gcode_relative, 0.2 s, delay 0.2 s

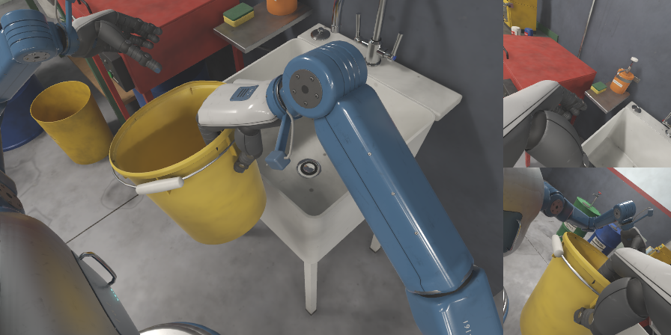R 485 34 1099, -6 15 -99, -36 92 17, 0, tips 22 47 177, 31 68 177, 6 68 175, -17 72 173, -38 85 155. L 563 439 1105, 65 -42 -63, -48 -87 8, 136, tips 21 15 175, 30 -148 177, 6 -149 178, -18 -150 173, -40 -147 146. Camera 284 -354 1630, 32 52 -79, 76 -64 -10

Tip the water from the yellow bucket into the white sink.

T1 G91 G1 X35.6 Y-20.5 Z24.8 A-3.0 B-0.7 C-3.1 S0.0
